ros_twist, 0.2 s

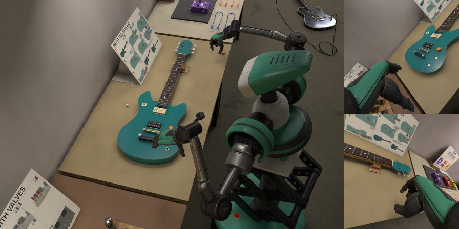R 564 -409 137, -1 -1 -100, 98 -19 0, 22, tips 15 21 124, 15 72 125, 7 44 74, -10 40 66, -21 39 59. L 337 415 258, 0 0 -100, -100 0 0, 96, tips 15 12 123, 21 -106 124, 4 -106 125, -13 -107 122, -28 -104 102. Base. Camera -168 1114 1400, 39 -55 -74, -83 -55 -3

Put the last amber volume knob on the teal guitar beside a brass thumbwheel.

right_twist: {linear: {x: 0.028, y: -0.268, z: -0.003}, angular: {x: 0.03, y: -0.01, z: -0.42}}
right_gripper: {position: 0.022}
right_thumb: {thumb_x: 0.000, thumb_y: 0.000, thumb_z: 0.000}
right_index: {index_x: 0.000, index_y: 0.000, index_z: 0.000}
right_middle: {middle_x: 0.000, middle_y: 0.000, middle_z: 0.000}
right_ring: {ring_x: 0.000, ring_y: 0.000, ring_z: 0.000}
right_little: {little_x: 0.000, little_y: 0.000, little_z: 0.000}
left_twist: {linear: {x: 0.000, y: 0.000, z: 0.000}, angular: {x: 0.00, y: 0.00, z: 0.00}}
left_gripper: {position: 0.096}
left_thumb: {thumb_x: 0.000, thumb_y: 0.000, thumb_z: 0.000}
left_index: {index_x: 0.000, index_y: 0.000, index_z: 0.000}
left_middle: {middle_x: 0.000, middle_y: 0.000, middle_z: 0.000}
left_ring: {ring_x: 0.000, ring_y: 0.000, ring_z: 0.000}
left_little: {little_x: 0.000, little_y: 0.000, little_z: 0.000}
cmd_vel: {linear: {x: 0.000, y: 0.000}, angular: {z: 0.00}}
